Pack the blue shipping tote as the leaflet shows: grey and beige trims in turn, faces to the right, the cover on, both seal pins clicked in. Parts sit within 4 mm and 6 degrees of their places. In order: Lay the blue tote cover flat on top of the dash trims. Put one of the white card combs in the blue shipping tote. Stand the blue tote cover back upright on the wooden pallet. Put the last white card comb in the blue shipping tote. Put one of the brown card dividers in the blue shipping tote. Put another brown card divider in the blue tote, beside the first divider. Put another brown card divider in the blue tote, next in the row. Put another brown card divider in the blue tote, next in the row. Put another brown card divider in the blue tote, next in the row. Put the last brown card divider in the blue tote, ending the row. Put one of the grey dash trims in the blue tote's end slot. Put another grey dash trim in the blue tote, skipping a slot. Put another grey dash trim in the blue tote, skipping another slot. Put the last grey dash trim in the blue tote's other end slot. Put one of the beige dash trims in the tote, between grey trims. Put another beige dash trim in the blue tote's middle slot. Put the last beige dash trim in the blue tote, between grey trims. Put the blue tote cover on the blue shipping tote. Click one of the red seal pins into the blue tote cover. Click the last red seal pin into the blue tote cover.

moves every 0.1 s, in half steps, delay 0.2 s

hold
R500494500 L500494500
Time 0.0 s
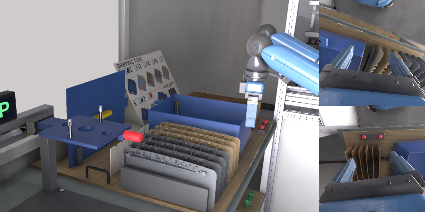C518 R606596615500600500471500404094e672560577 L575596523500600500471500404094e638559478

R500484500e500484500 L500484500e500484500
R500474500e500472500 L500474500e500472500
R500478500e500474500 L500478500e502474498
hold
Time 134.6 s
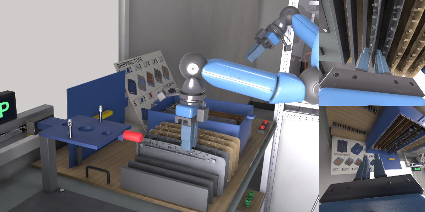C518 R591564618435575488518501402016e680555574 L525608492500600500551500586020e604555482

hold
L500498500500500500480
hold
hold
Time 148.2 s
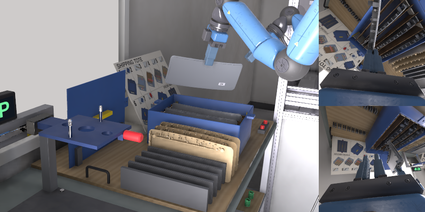C518 R591564618435575488518501402016e680555574 L548563585485597521503522402004e596546516

L525526558475558493500
L522544543471548490500
L514546523478528489500
L507538507486510491500
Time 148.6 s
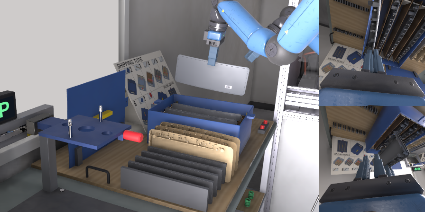C518 R591564619435575488518501402016e680555574 L553569598496600506459503409004e593537529

L502520498
L501504496498500500500
L501498496500500500500
hold
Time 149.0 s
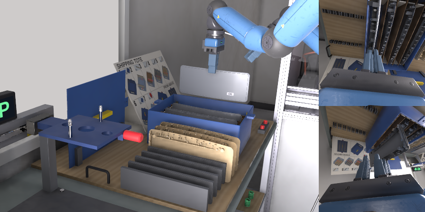C518 R591564618435575488518500402016e680555574 L554574599500600499454499411004e592535532

L500500500
L498512502
L496526501
L496542501
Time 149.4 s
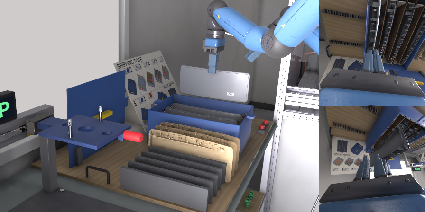C518 R591564618435575488518500402016e680555574 L554575599500600499454499411004e592535532

L498554500
L500556498
L500556498
L500558500
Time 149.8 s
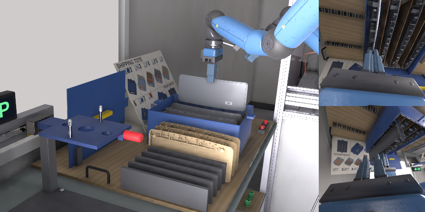C518 R591564618435575488518501402016e680555574 L553587599500600499454499411004e592536531

L502562502
L502564502
L502562500
L500548500
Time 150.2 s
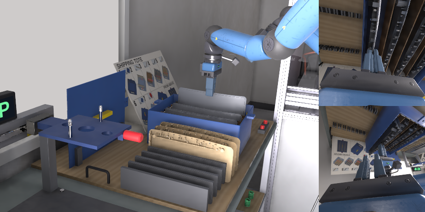C518 R591564618435575488518501402016e680555574 L553601600500600499454499411004e592535531

L500532500
L500514500
hold
hold
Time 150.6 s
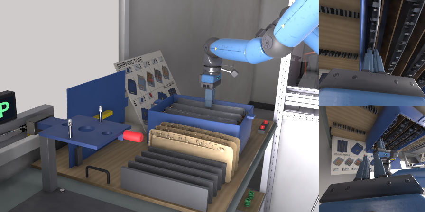C518 R591564618435575488518501402016e680555574 L553609600500600499454499411004e592535532

L500500498500500500510
hold
hold
hold
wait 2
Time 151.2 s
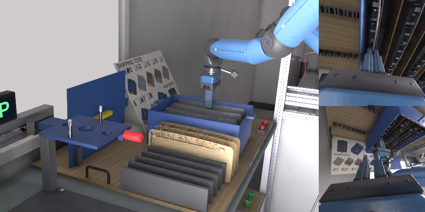C518 R591564618435575488518501402016e680555574 L553609600500600499454499411014e592535532

hold
hold
hold
hold
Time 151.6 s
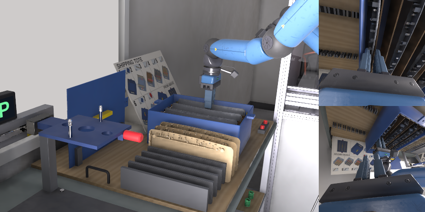C518 R591564618435575488518501402016e680555574 L553609600500600499454499411014e592535532

L500482500
L500460500500500500507
L500434492500492500500
L499418477500480500500
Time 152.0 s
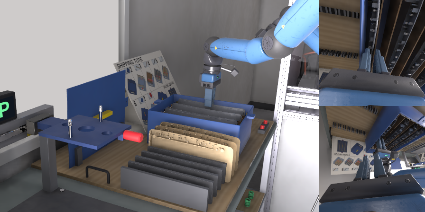C518 R591564618435575488518500402016e680555574 L553605600500600499454499411014e592535531

L494432450500454500500
L489460422500428500500
L485484403500410500500
L481496392500398500500
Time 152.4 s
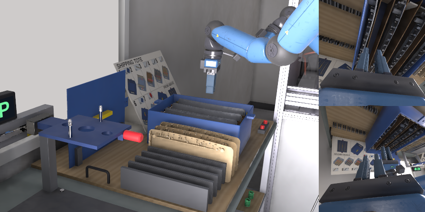C518 R591564619435575488518500402016e680555574 L552591589499600500486500401021e594542522

L482500386498394500500
L484502387498394500500
L484502389500394500500
L482502388500394500500
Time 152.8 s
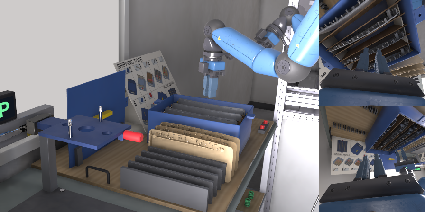C518 R591564618435575488518500402016e680555574 L548590565500600500561500420021e599550506

L482500388500394500500
L484500390502394502500
L484502389502394502500
L482502388502394500500
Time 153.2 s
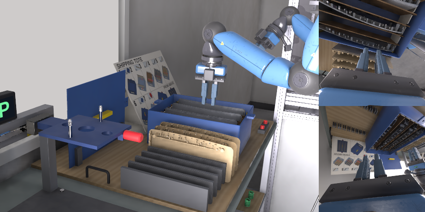C518 R591564618435575488518500402016e680555574 L544590541499600501599501489021e605555493

L482502390500396500500
L483508392500398500500
L487530412500414498500
L489550432498436498500
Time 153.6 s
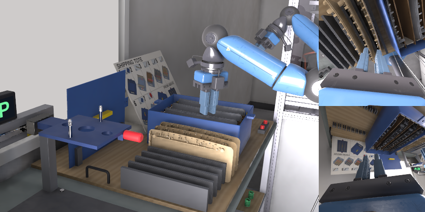C518 R591564618435575488518500402016e680555574 L540591517498600502577501564021e611556485

L494552460496464497500
L499542484498486498500
L501522496498496500500
L500506500
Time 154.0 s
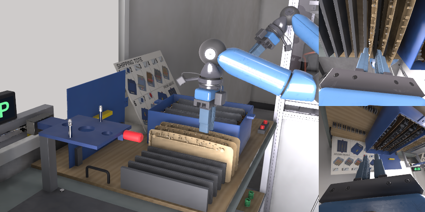C518 R591564618435575488518501402016e680555574 L539601507500600501553499585021e613557482

hold
hold
L500516500500502500500
L500532498
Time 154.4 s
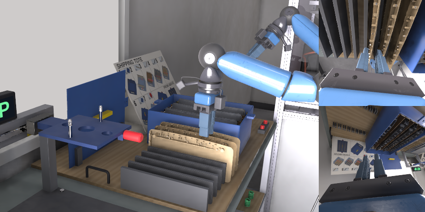C518 R591564618435575488518501402016e680555574 L539602507500600500553500585021e613557482

L500536498500502500500
L500532500
L500520500
hold
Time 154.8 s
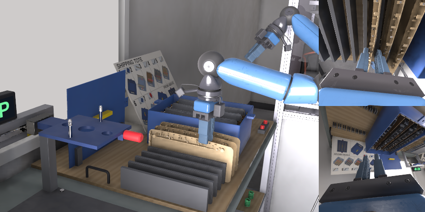C518 R591564618435575488518501402016e680555574 L539609507500600500554500584021e614557482

hold
L500500500500500500480
hold
hold
hold
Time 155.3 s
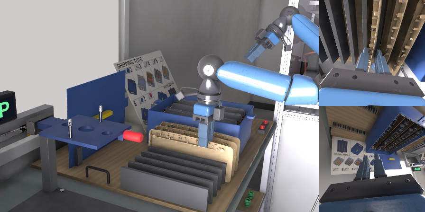C518 R591564618435575488518501402016e680555574 L539610507500600500554500584021e614557482

hold
hold
L500498498
hold
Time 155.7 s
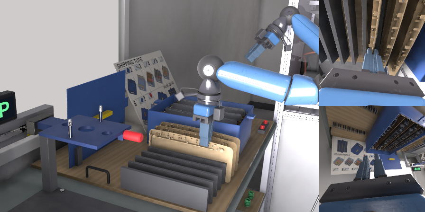C518 R591564619435575488518500402016e680555574 L539610507500600500554500584003e614557482

hold
L500482498
L500460498
L498428498
L498398500499502504500
L494384501505502517500
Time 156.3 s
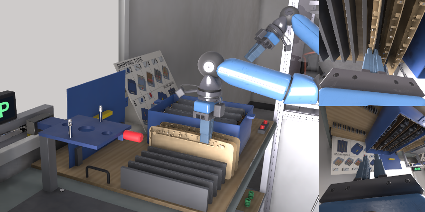C518 R591564618435575488518500402016e680555574 L539604507501600501554499584003e613557482

L491388504508508530500
L492410517507528528500
L494436531500550520500
L491460543495566515500
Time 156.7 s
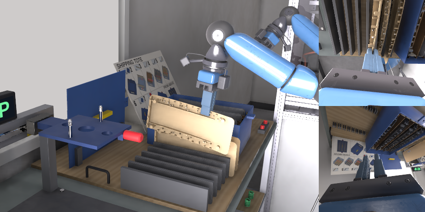C518 R591564618435575488518501402016e680555574 L537581508486599505558504581003e614557482

L490476549493574513500
L492486551491578513500
L492488549489578514500
L492488547489578514500
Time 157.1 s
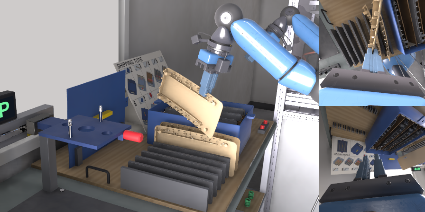C518 R591564618435575488518501402016e680555574 L536573517479597511590515541003e611556484

L494488548487578514500
L494488548487578516500
L492488547487578514500
L492488547485578513500
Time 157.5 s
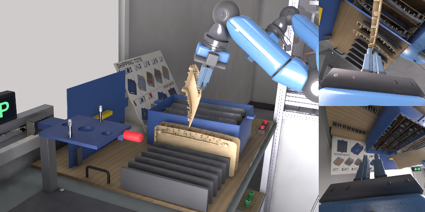C518 R591564618435575488518501402016e680555574 L534570528476596514595526481003e607556488

L492488547485576515500
L494488548485576515500
L494488548485576513500
L494488548485576513500
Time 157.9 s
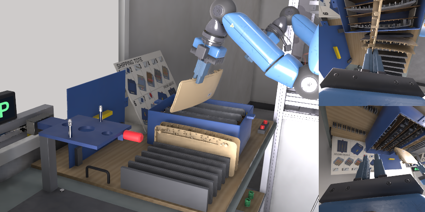C518 R591564618435575488518501402016e680555574 L532568539475595517563529428003e603554492

L494488548483578515500
L493488545483576515500
L495488546483574513500
L497490542480570506500
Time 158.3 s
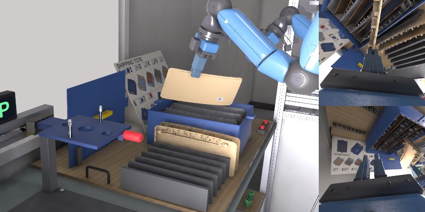C518 R591564618435575488518501402016e680555574 L531566550476595519508521403003e598552498

L497492536479562502500
L497492526485546501500
L499494514492528500500
L501496506496512499500
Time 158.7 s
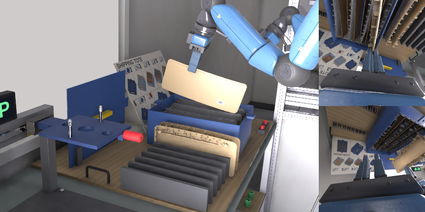C518 R591564618435575488518501402016e680555574 L530564558480597516459507409003e592549505

L502498500
L502500498500500500500
hold
L500500500498500500500
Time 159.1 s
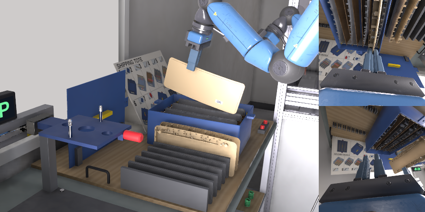C518 R591564618435575488518501402016e680555574 L530564560482597515451504413003e592548506

L495514503495500495500
L490530508490500490500
L485542511487500485500
L483550513485500483500
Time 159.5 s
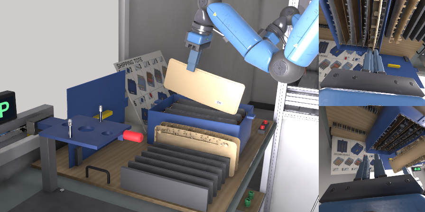C518 R591564618435575488518501402016e680555574 L529566560484598512451503413003e590547507

L483554513485500483500
L485556511489500485500
L493560505493500493500
L500564500
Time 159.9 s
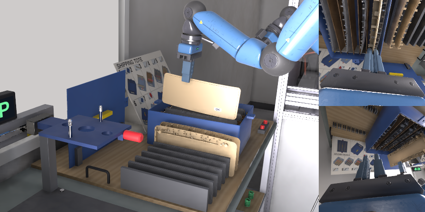C518 R591564619435575488518501402016e680555574 L525578563497600501451499413003e584542513

L502566498
L502568498
L502572500
L502572502
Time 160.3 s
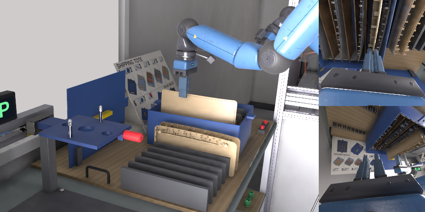C518 R591564618435575488518501402016e680555574 L525593564499600499451499413003e585543512

L500558502
L500542500
L502520500
L502504500
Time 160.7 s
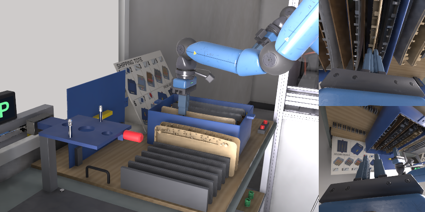C518 R591564619435575488518500402016e680555574 L525608564499600499451499413003e585543512

hold
hold
hold
hold
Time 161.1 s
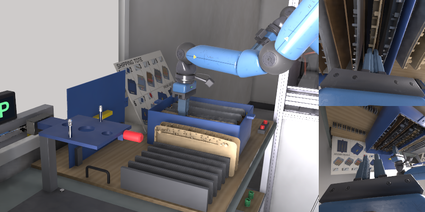C518 R591564618435575488518501402016e680555574 L525609564499600499451499413003e585543512

L500500498500500500510
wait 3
L500500500
hold
hold
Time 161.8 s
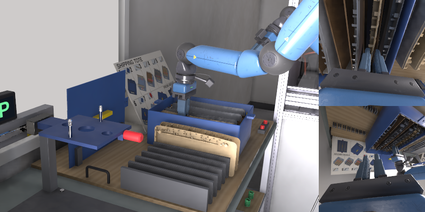C518 R591564618435575488518501402016e680555574 L525609564499600499451499413013e585543512

hold
hold
L500482500500500500507
L500462498
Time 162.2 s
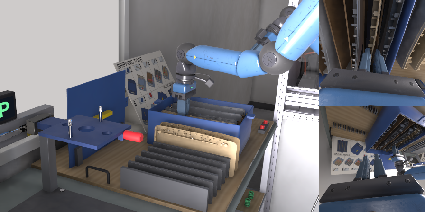C518 R591564618435575488518501402016e680555574 L525609564499600499451499413013e585543512

L504436489
L512420472500502500500
L523432439502502502500
L533454411504502503500
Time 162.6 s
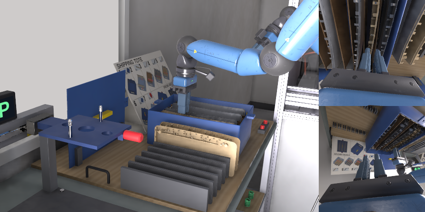C518 R591564619435575488518500402016e680555574 L525599562499600499451499413016e587545509

L543478388504504503500
L547494379502504502500
L548502377502504502500
L544510383501502504500
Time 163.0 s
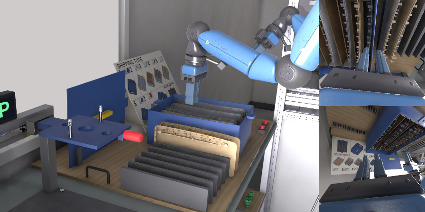C518 R591564618435575488518500402016e680555574 L533590542496600502449500414020e600554494

L536532405501502504500
L526550434
L515552464
L505542487
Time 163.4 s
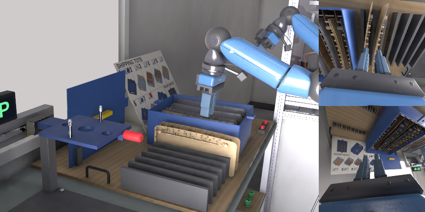C518 R591563618435575488518501402016e680555574 L542594519493600504447500415020e616557482

L501524496
L500508498500500500500
hold
hold
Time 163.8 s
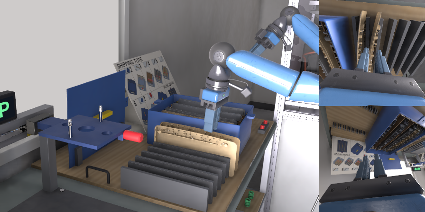C518 R591564618435575488518500402016e680555574 L543602516493600504447500415020e619557481

L488502508
L472508519500496500500
L460518525500494500500
L458526526500496500500
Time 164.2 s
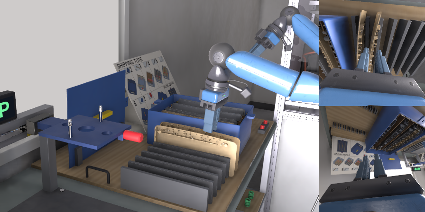C518 R591563618435575488518501402016e680555574 L541602517493600504448500415020e615557482

L472530517500498500500
L491530506
L502518500
hold
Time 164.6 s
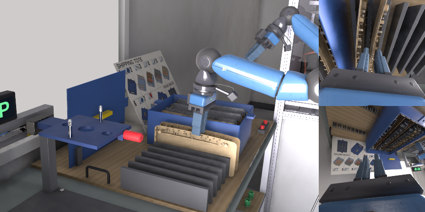C518 R591564619435575488518500402016e680555574 L534609522494600504450500413020e610556485

hold
L500500500500498500480
hold
L498500500500500500500
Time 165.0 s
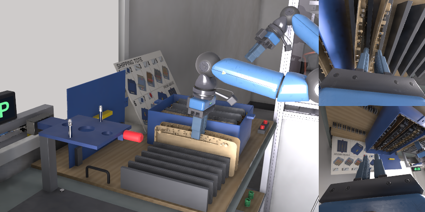C518 R591563618435575488518501402016e680555574 L534610522493600504450500413020e610556485

L500500500
hold
hold
hold
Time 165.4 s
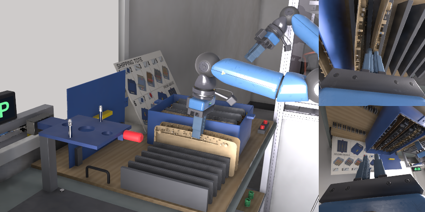C518 R591564618435575488518500402016e680555574 L534610522493600504450500413004e610556485

hold
L500482498
L500458498
L498424500
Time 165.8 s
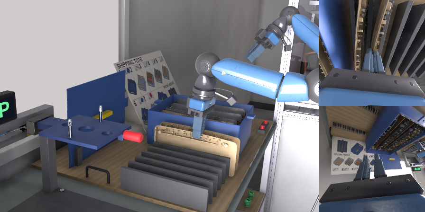C518 R591564618435575488518500402016e680555574 L534609522493600504450500413003e610556485

L498394502501500504500
L495378505508504520500
L491380513512512531500
L495402525505534526500
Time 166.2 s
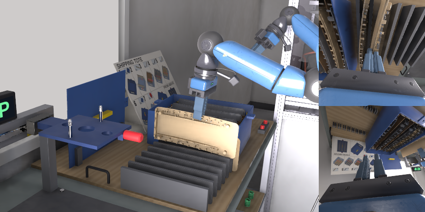C518 R591564618435575488518500402016e680555574 L533588522487599507449499414003e609556485

L496430538494554517500
L496456548487568512500
L497476555484576507500
L497488556482580507500
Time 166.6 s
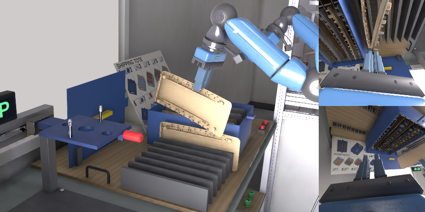C518 R591563618435575488518501402016e680555574 L533571530476596513422489439003e606555488

L497494555482580507500
L499498553484580507500
L501498553484580507500
L501498553484582507500
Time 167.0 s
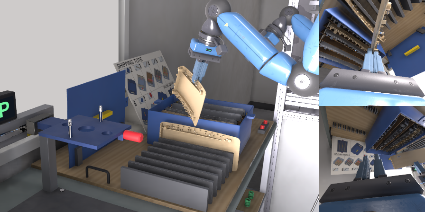C518 R591564618435575488518501402016e680555574 L532570542480597513402480498003e600553495

L499498555486582507500
L497498555487580505500
L497498553487580505500
L499498553487582505500
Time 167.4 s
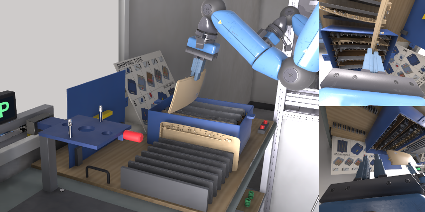C518 R591564618435575488518501402016e680555574 L532570554484598513421479558003e595550502

L501498553487582505500
L501498553489582504500
L500498551489580502500
L500500549487578495500
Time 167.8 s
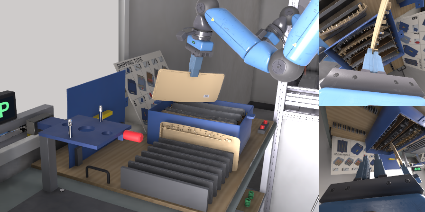C518 R591564618435575488518501402016e680555574 L531570566488599511472486595003e590546510

L503500547482576490500
L503502544482572488500
L503506537486564487500
L501514523490542488500
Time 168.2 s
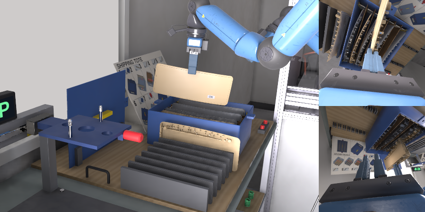C518 R591564618435575488518501402016e680555574 L532571577499600502529498596003e584538520

L502518511492522490500
L502512502
hold
hold
